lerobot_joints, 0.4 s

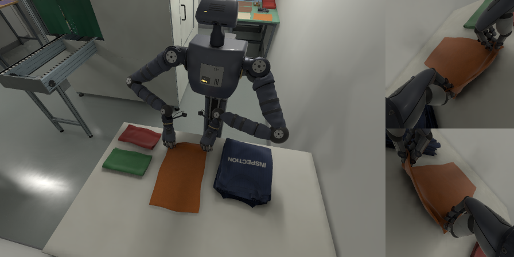R joints 22 57 -67 130 10 -56 53, 366 -147 838, 3 2 -100, 89 45 3, 2, tips 15 36 125, 22 52 126, 4 54 126, -13 47 122, -27 49 109. L joints 51 34 -99 132 8 -89 88, 339 48 869, 0 0 -100, -97 23 0, 0, tips 15 -45 124, 23 -53 126, 2 -48 126, -13 -47 121, -28 -49 109. Torso joints 760. Base. Camera 959 200 1767, -62 -23 -75, -34 94 -1
{"right_j1.pos": 21.9, "right_j2.pos": 56.7, "right_j3.pos": -67.4, "right_j4.pos": 129.6, "right_j5.pos": 10.3, "right_j6.pos": -56.0, "right_j7.pos": 52.6, "right_grip.pos": 2, "right_thumb_x.pos": 15.3, "right_thumb_y.pos": 36.0, "right_thumb_z.pos": 124.8, "right_index_x.pos": 21.8, "right_index_y.pos": 52.1, "right_index_z.pos": 125.8, "right_middle_x.pos": 4.5, "right_middle_y.pos": 53.7, "right_middle_z.pos": 125.8, "right_ring_x.pos": -12.9, "right_ring_y.pos": 47.2, "right_ring_z.pos": 122.0, "right_little_x.pos": -27.1, "right_little_y.pos": 49.1, "right_little_z.pos": 109.3, "left_j1.pos": 50.6, "left_j2.pos": 33.9, "left_j3.pos": -99.3, "left_j4.pos": 132.4, "left_j5.pos": 8.0, "left_j6.pos": -89.2, "left_j7.pos": 88.4, "left_grip.pos": 0, "left_thumb_x.pos": 14.8, "left_thumb_y.pos": -45.0, "left_thumb_z.pos": 123.8, "left_index_x.pos": 22.8, "left_index_y.pos": -53.3, "left_index_z.pos": 126.5, "left_middle_x.pos": 2.5, "left_middle_y.pos": -47.5, "left_middle_z.pos": 125.5, "left_ring_x.pos": -12.8, "left_ring_y.pos": -47.3, "left_ring_z.pos": 121.2, "left_little_x.pos": -27.7, "left_little_y.pos": -48.6, "left_little_z.pos": 109.5, "t1.pos": 759.7, "forward.pos": 0.0, "left.pos": 0.0, "turn_left.pos": 0.0}

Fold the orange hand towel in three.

{"right_j1.pos": 24.6, "right_j2.pos": 57.7, "right_j3.pos": -66.5, "right_j4.pos": 132.3, "right_j5.pos": 15.4, "right_j6.pos": -59.6, "right_j7.pos": 51.0, "right_grip.pos": 0, "right_thumb_x.pos": 19.2, "right_thumb_y.pos": 71.1, "right_thumb_z.pos": 107.9, "right_index_x.pos": 19.5, "right_index_y.pos": 33.3, "right_index_z.pos": 116.6, "right_middle_x.pos": 4.9, "right_middle_y.pos": 41.7, "right_middle_z.pos": 119.9, "right_ring_x.pos": -12.9, "right_ring_y.pos": 47.2, "right_ring_z.pos": 122.0, "right_little_x.pos": -27.1, "right_little_y.pos": 49.0, "right_little_z.pos": 109.3, "left_j1.pos": 50.6, "left_j2.pos": 33.9, "left_j3.pos": -99.3, "left_j4.pos": 132.5, "left_j5.pos": 8.0, "left_j6.pos": -89.2, "left_j7.pos": 88.4, "left_grip.pos": 0, "left_thumb_x.pos": 19.1, "left_thumb_y.pos": -76.9, "left_thumb_z.pos": 105.9, "left_index_x.pos": 18.9, "left_index_y.pos": -31.6, "left_index_z.pos": 116.5, "left_middle_x.pos": 5.0, "left_middle_y.pos": -38.2, "left_middle_z.pos": 120.4, "left_ring_x.pos": -12.7, "left_ring_y.pos": -47.1, "left_ring_z.pos": 121.1, "left_little_x.pos": -27.6, "left_little_y.pos": -48.6, "left_little_z.pos": 109.5, "t1.pos": 759.6, "forward.pos": 0.0, "left.pos": 0.0, "turn_left.pos": 0.0}
